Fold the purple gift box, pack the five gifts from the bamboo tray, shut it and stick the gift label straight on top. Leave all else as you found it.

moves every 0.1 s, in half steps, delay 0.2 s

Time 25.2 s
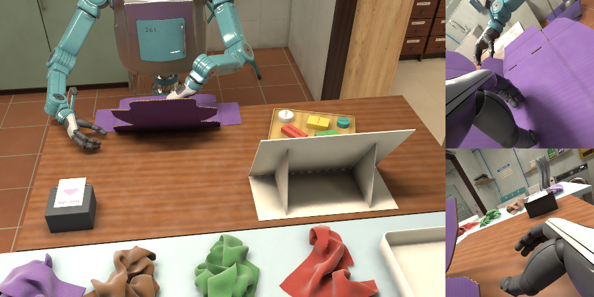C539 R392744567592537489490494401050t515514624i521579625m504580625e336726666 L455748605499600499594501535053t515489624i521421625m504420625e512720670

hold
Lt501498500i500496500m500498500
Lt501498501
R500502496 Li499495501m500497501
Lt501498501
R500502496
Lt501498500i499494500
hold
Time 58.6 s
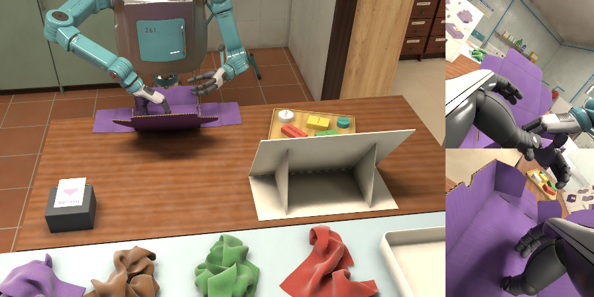C539 R435748604500600500599500484047t515515624i521578625m504576625e351680637 L470721616404514476477511597067t515494624i521412625m504412625e511748717

Re491578516
Re495578518
Re500578521
Re505578523
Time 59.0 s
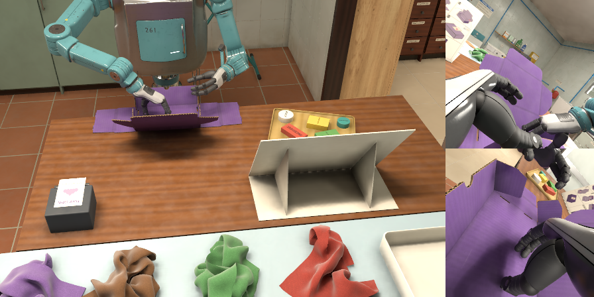C539 R435748604500600500599500484047t515515624i521578625m504576625e350693640 L470721616404514476477511597067t515494624i521412625m504412625e511748717

Re511576526
Re517576528
Re520574529
Re527572533
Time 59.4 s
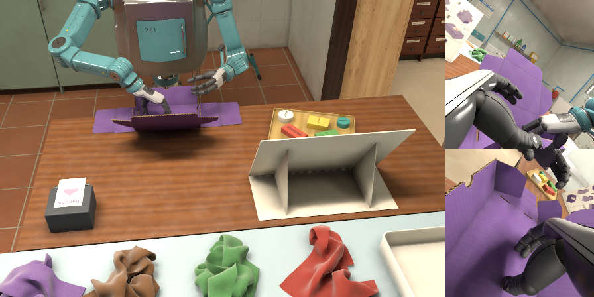C539 R435748604500600500599500484047t515515624i521578625m504576625e352707644 L470721616404514476477511597067t515494624i521412625m504412625e511748717

Re534570534
Re535562533
R495526502i500498500
hold
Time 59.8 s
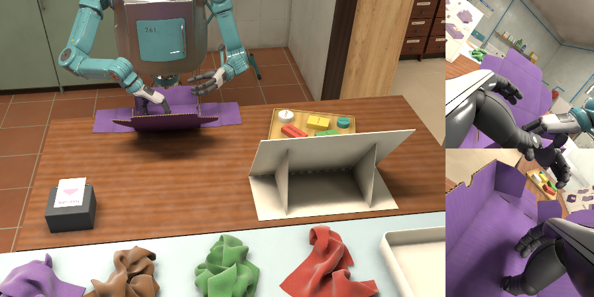C539 R435748604500600500599500485047t515515624i521578625m504576625e357716648 L470721616404514476477511597067t515494624i521412625m504412625e511748717

hold
L504510455512498502500t500503500i500497500m500497500
L507518417524496506500t500502500i500498500m500498500
L505526421528496506500t500506500i500495500m500495500
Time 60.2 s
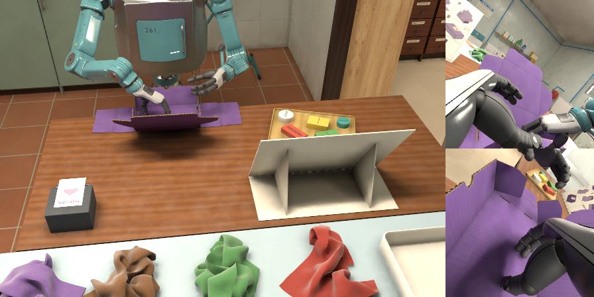C539 R435748604500600500599500485047t515516624i521578625m504576625e360720650 L470722615404514476477510597067t515494624i521412625m504412625e511748714

L502528451525496505500t500502500i500498500m500498500
L501524487t500507500i500493500m500493500
L498516512505498498500t500502500i500498500m500498500
L494512527500500496500t500505500i500495500m500495500
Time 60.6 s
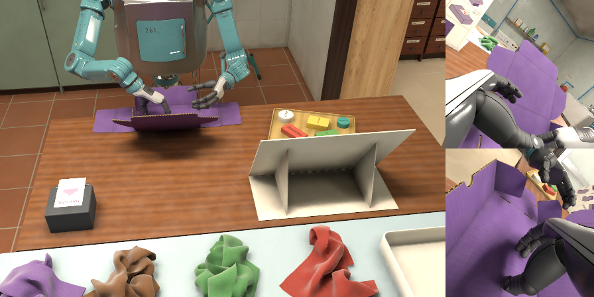C539 R435748604500600500599500485047t515516624i521578625m504576625e360720650 L471726602404514476475494597076t515498624i521408625m504408625e511746705

L494510531499500493500m499497500
L495510534m498497500
L495508534503500499500t500502500i500499500m498497500e495508534
Re500514512 L495510534508500502500m497498500e492508532
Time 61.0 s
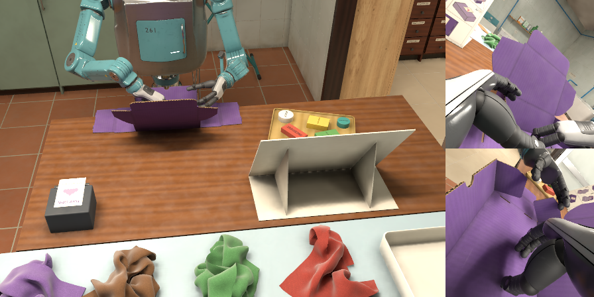C539 R435748604500600500599500485047t515516624i521578625m504576625e360720650 L470727608405517475474494596087t515504624i521402625m506401625e511747711

L496510532510500503500t500497500i500503500m498502500
L497514526502502501500t500495500i500505500m498505500
L499518515490504497500t500495500i500505500m499505500
Ri500497500 L502522505478506495500t500497500m499505500
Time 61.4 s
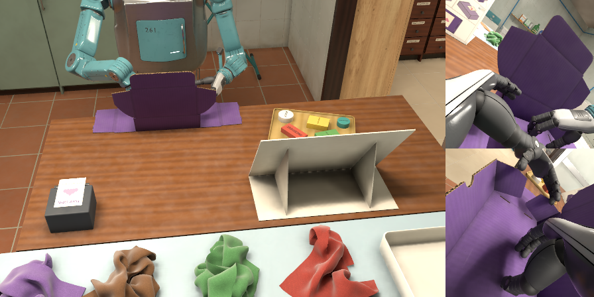C539 R435748604500600500599500485047t515516624i521578625m504576625e360721650 L469728615405518476474491596086t515503624i521403625m505401625e510748717

L504522497472506494500t500494500i500504500m499502500
L504516493478504495500t501483501i500511501m499506500
L504510493490502497500t501472499i499519500m499509500
L502510492496500498500t500467495i499522498m500513499
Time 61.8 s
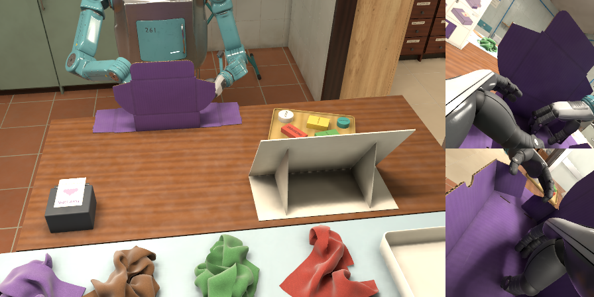C539 R435748604500600500599500485047t515516624i521578625m504576625e360721650 L469732616404517476477508597075t517497625i521409625m505406625e511748720

L502508492496500498500t500474494i500519497m500514499
L500508491496502500500t499492498i500506499
L502506492496502500500t498506501i500497500m499503500
L502506492496500500500t498512502i500492501m499499500
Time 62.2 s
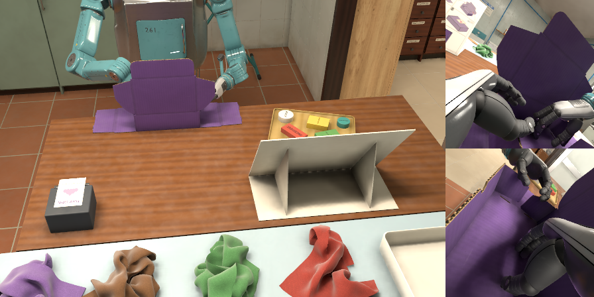C539 R435748604500600500599500485047t515516624i521578625m504576625e360721650 L470733615405518476478512597021t518463621i521433624m505421624e511748719

L502506492495500497500t498513502m499501500
L502508492495502497500t497516502i501492501m499498501
L501510494494502499500t497512502i501497501m500501501
L501512494492502498500t496511501m500501501
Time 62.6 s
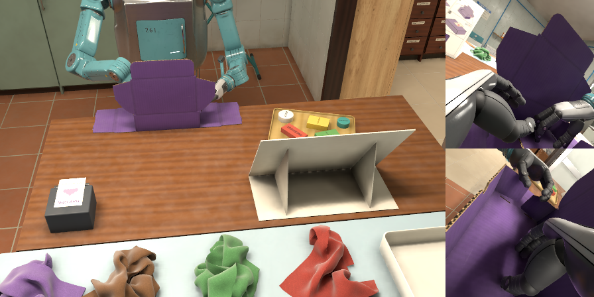C539 R435748604500600500599500485047t515516624i521578625m504576625e360721650 L470732614405518475478517596034t518473623i521426625m504423624e511748718

L499514493490502497500t495504500i500502500m500503500
L497516494492502498500m499503500
L494516494494502499500t493502500
L488518498t492504500i500501500m499502500
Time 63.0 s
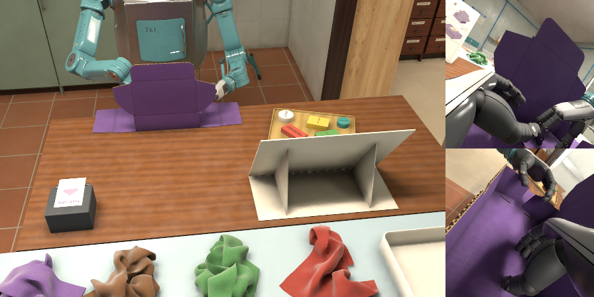C539 R435748604500600500599500485047t515516624i521578625m504576625e360721650 L470733613405518476480523595040t520479624i521424625m505424625e510748717

R496518500 L482518499502500501500t491506500m499501500
R496482500t500502500i500499500m500501500 L478520499t490507500
R496438500t500498500i500501500m500504500 L479520500504498500500t490508500
R496398498499502497500t500495500i500504500m500505500 L486518501t489509500
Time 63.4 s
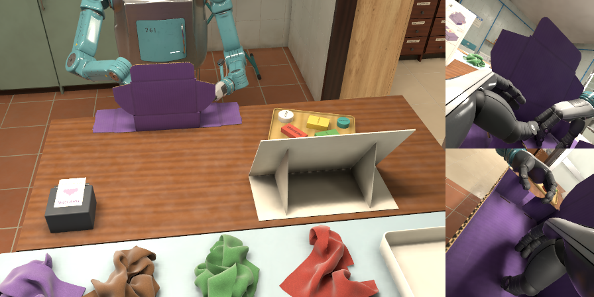C539 R435748604500600500599500485046t515517624i521579626m504576625e360720650 L468733612405518476480524595036t519477624i521425625m505426625e509749716

R491398500501506494500t500497500i500502500m500502500 L492518502502500501500t488508500m499499500
R474430502503512486500t500494500i500505500m500505500
R457466504507520479500 Lt487507499
R450488504509524475500
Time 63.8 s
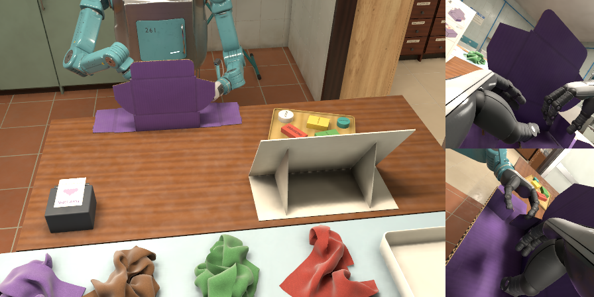C539 R433730604503600501598497482051t515514624i521580626m504581625e358714646 L466733612405518476480522595040t518481625i521425625m504426625e509749716

R450496504507526474500m500501500 Lt487506498m499499500
R451500505507526474500 Lt486506498
R450502507507524474500
R449502506507524474500 Lt486507498
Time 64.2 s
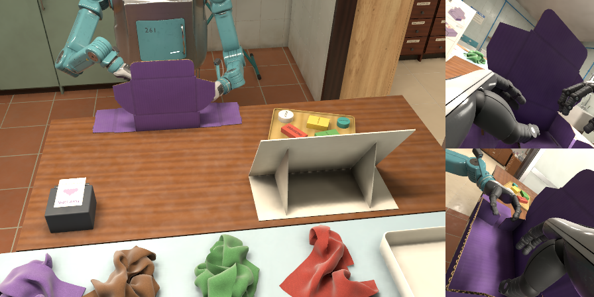C539 R424727606521598503592481464060t515510624i521584626m504584625e346721655 L466733612405518476480521596040t517481625i521425625m504425625e509749716

R450502507507524474500
R450500507509524475500 Lt486507498
R450500507509524475500
R451502505507526474500
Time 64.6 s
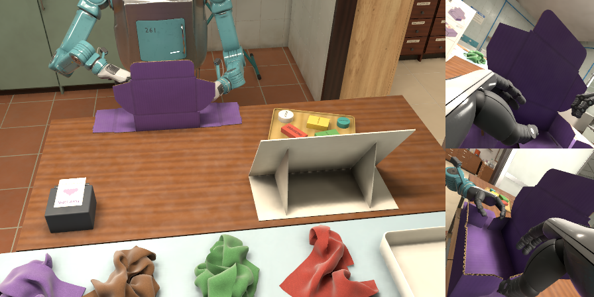C539 R414726608540592503579467448060t515509624i521584626m504584625e336727667 L466733612405518476480521596040t516480624i521425625m504425625e509749716

R452502508507526474500
R452504508509526475500 Lt486508498
R454506509509526475500t500497500i500503500m500503500
R457508513510526478500 Lt486508499
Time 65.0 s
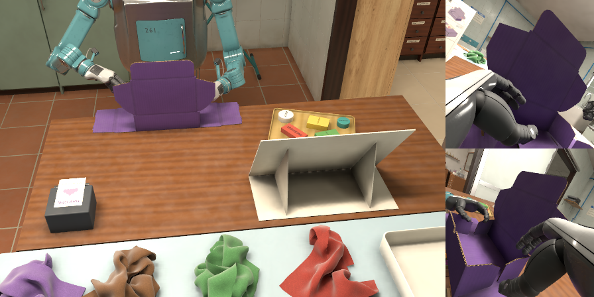C539 R405726609555584499563458434060t515509624i521584626m504584625e331731677 L466733612405518476480521596040t516480624i521425625m504425625e509749716

R460512515513526480500 Lt486508499
R464518516516528484500
R465522517518528485500
R468524521518528487500
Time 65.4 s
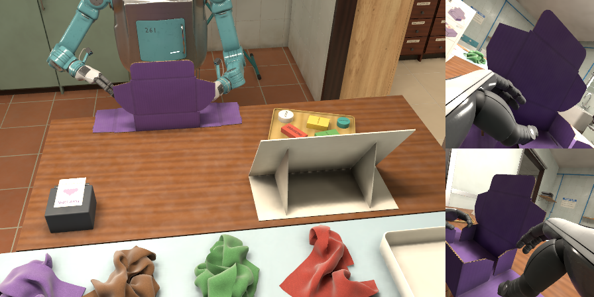C539 R396727612567574493542455421065t515507624i521587626m504587625e327735691 L466733612405518476480521596042t515482624i521425625m504425625e509749716

R470524522520528488500
R471524520520528488500 Lm499500501
R469524519518528487500e520516559
R471526520518530487500 Lt486506498
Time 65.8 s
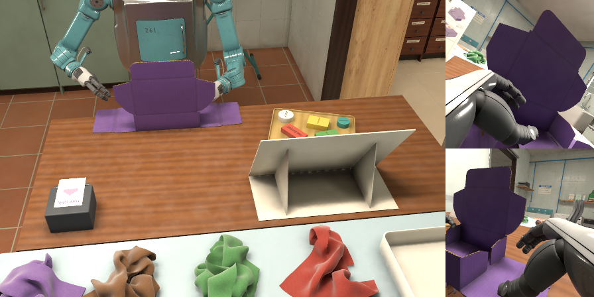C539 R388732617573567487517465408065t515507624i521587626m504587625e327738708 L466733612405518476480521596042t515482625i521425625m504425625e509749716

R470526522520530488500
R470524522520528488500
R470524522520528488500 Lm500500499
R471524520520528488500
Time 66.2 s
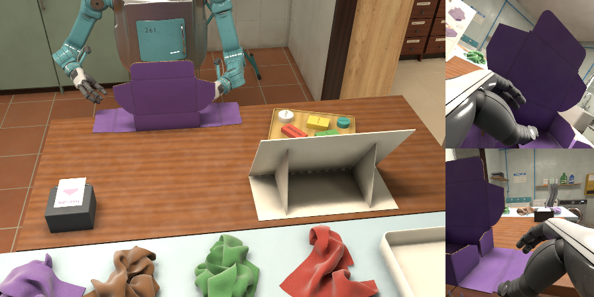C539 R382736621575563480494477403065t515507624i521587626m504587625e333741720 L466733612405518476480521596042t515482624i521425625m504425626e509749716

R471524520520528488500
R471526520518528487500
R472524521517526489500 Lt487506498
R483516514513516493500
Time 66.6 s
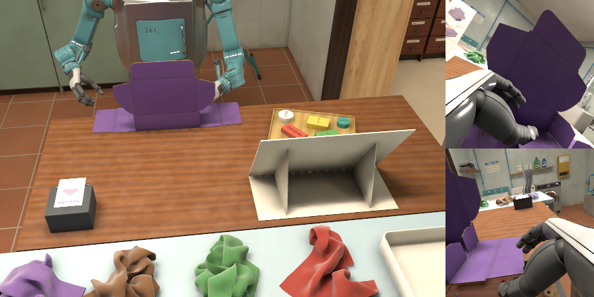C539 R375741625576559473472493404065t515507624i521587626m504587625e339742730 L466733612405518476480521596042t515482624i521425625m504425625e509749716

R494506503505506498500
Lm500501500
hold
hold
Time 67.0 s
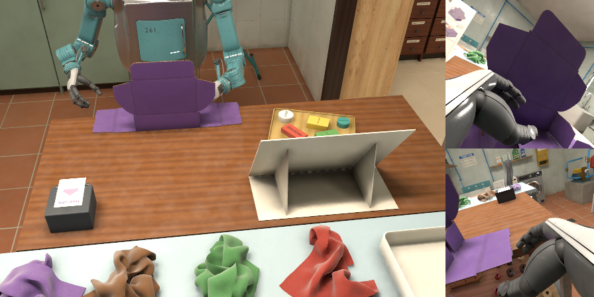C539 R372744628576558470463501407065t515507624i521587626m504587625e342742733 L466733612405518476480521596041t515481624i521425625m504425625e509749716

R512544486500504500500 Lm499500500
R523582474500510500500
R540580477500510500500e545516504
R551546487e521506503
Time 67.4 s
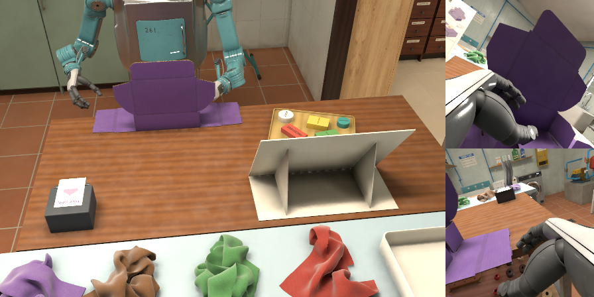C539 R374749626575557468461501408065t515507624i521587626m504587625e347744734 L466733612405518476480521596041t515481624i521425625m504425625e509749716

R547504498496498503500e501500498
R534466500491490504500e486498492
R515442501487480507500e455490482
R504434500483472506500e428480474
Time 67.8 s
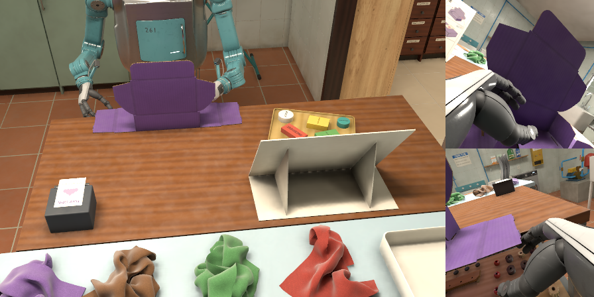C539 R382757624574557466459499409065t515507624i521587626m504587625e349745734 L466733612405518476480521596041t515481624i521425625m504425625e509749716

R500444496480468507500i501500500e419472469
R501460494479468509500
R504468493479468509500
R507472492479468509500
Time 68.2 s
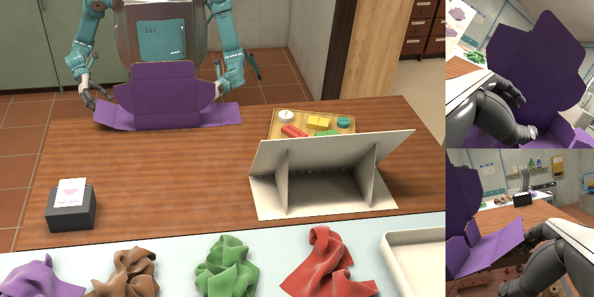C539 R384744624577558473478485404065t515506624i521587626m504587625e333739727 L466733612405518476480521596041t515481624i521425625m504425625e509749716

R507472492479468509500
R509472491477470508500
R513474489477470508500
R519476486477470508500 Lt487507499
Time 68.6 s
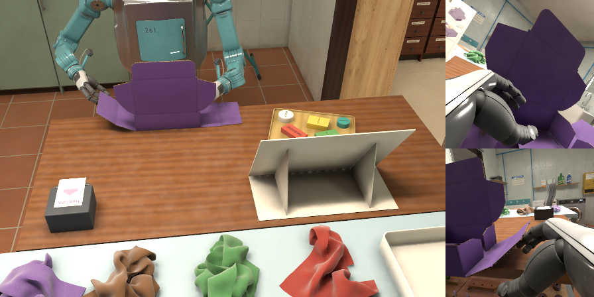C539 R385738623578560483502469405066t515506624i521587626m504587625e320731719 L466733612405518476480521596041t515481624i521425625m504425625e509749716

R524476481476470507500i500501500
R528476479475472509500
R529476480475472509500
R529478480475472509500
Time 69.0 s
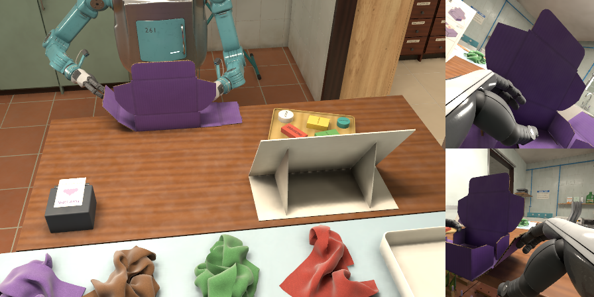C539 R389732620578562489524454415065t515506624i521586626m504587625e317730709 L466733612405518476480521596042t515482625i521425625m504425625e509749716

R534482480476472507500i501502499 Lt487505498
R537484479476472507500
R538488480476470507500
R538490480477470508500i500503500 L498522504
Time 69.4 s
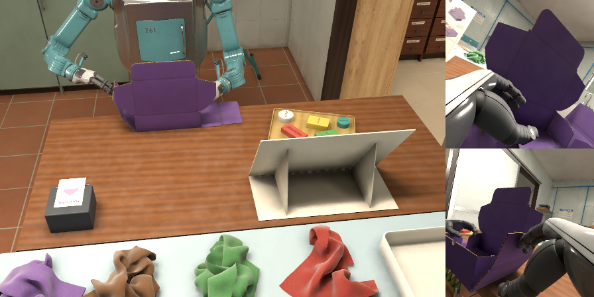C539 R395728617576565493543442431065t515506624i521586625m504587625e321732697 L466733612405518476480521596042t515482625i521425625m504425625e509749716

R541490479477470508500
R541490479477470508500i500502501
R540494481477470508500
R537498482478470511500 Lm500501501
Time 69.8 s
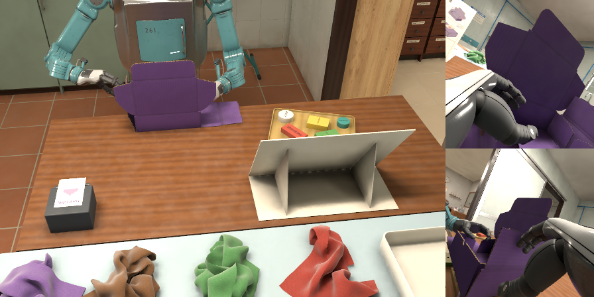C539 R403726613573568498559434453066t515506624i521588625m504587625e328732683 L466733612405518476480521596041t515481624i521425625m504425625e509749716

R536500484478470511500
R538502484479470509500i499500500
R537510486481468510500
R537518486483468511500
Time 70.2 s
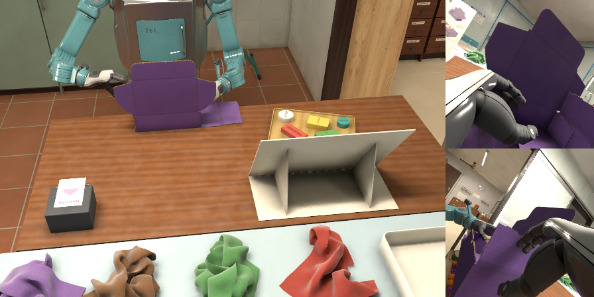C539 R411725610568573502572433479066t515506624i521588626m504587625e336730671 L466733612405518476480521596041t515481624i521425625m504425626e509749716

R541532488483472514500 Lt487507498m499501499
R542544491485476519500t500501500i500499500m500499500
R533548493489486528500t501504500
R523544495494494536500t501509500i500495500m500498500
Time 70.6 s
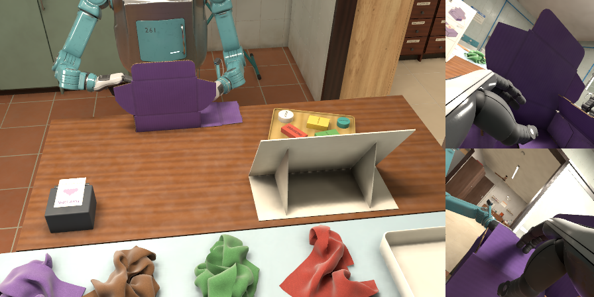C539 R418730608561579507579438504066t515506624i521588626m504587625e344727661 L466733612405519476480521596041t515481624i521425625m504425626e509749716

R515534494495500538500t501518499i500489500m500494500
R509526491495500538500
R506520489497502535500t500509499i500493499m500494500
R508520486498502529500t499501500i500498500m500498500
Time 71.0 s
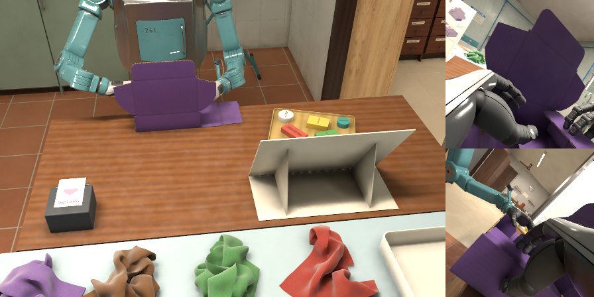C539 R421738607540591505591460511053t516515624i521582626m504584625e347722656 L466733612405519476480521596041t515481624i521425625m504425625e509749716

R506518485498500524500i500499500 Lt487508499
R503516486497500521500t499504500i500496500m500496500 Lm501500500
R501514487498502517500m500496500
R498512487499502515500
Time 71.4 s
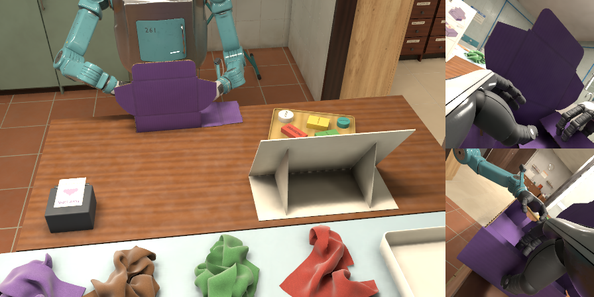C539 R422741604521598503597479512048t516517624i521580626m504581625e350718651 L466733612405518476480521596041t515482624i521425625m504425625e509749716

R497510489499500513500t500505499i499496499m500497500
R497510489498500512500i500496500m500496500 Lt488506498
R497510489499500511500t500504500i500496500
R498508492500500509500m500497500
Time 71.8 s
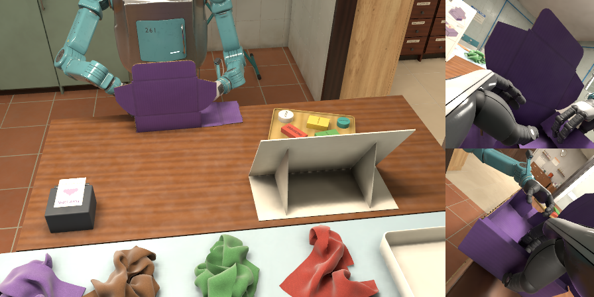C539 R421743603510599502599490511039t516522624i521576625m504577625e351716649 L466733612405518476480521596042t515483625i521425625m505425625e509749716

R497506494499500506500t500503500i500496500m500497500 Lm499500499
R497504494500500504500t500503500m500496500 Lt487506499
R494502494500500504500i500496500 Lm499500500
R494500494t500503499i499495499m500496499
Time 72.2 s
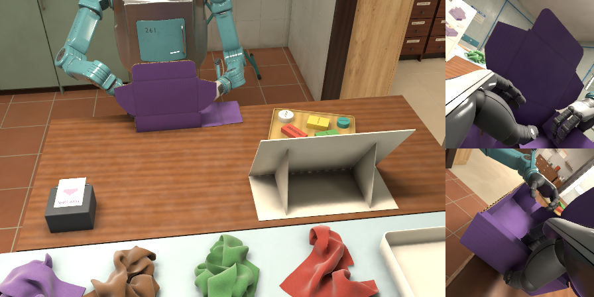C539 R420744601505600501599495512032t516526624i521573625m504574625e352715648 L466733612405518476480521596041t516482624i521425625m504425625e509749716

R494498494t500505499i499494499m500495499
R493498496t500505499i500494499 Lt488505498
R492496498501500498500t500505499i500495499m500496499
R494496499t500505499i500494499m500496499
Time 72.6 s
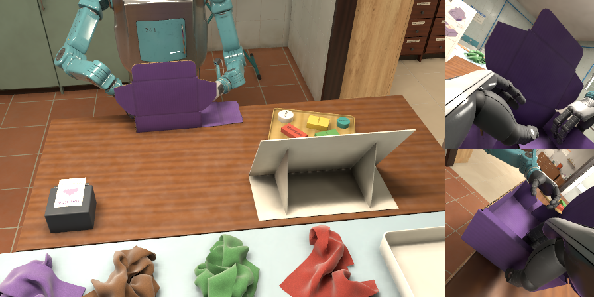C539 R419744601503600501599497512025t516530623i521569625m504570625e352714648 L466733612405518476480521596042t516482625i521425625m504425625e509749716

R496498498t500505499i500494499m500495500
Rt500505499i500493499m500495500
Rt500506499i500493498m500495499
Rt500507498i499492498m500495498
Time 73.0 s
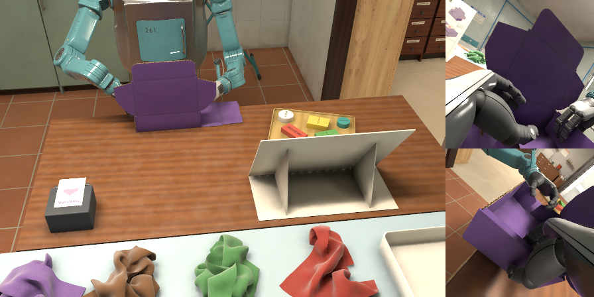C539 R418744601504600501599496512015t516536622i521566625m504567625e351714648 L466733612405518476480521596041t516481624i521425625m504425625e509749716

Rt501508498i499492498m500495499
Rt501508497m500496499 Lt488506499
Rt501509497i500494498m500497499
Rt501510496i500493498m500497499
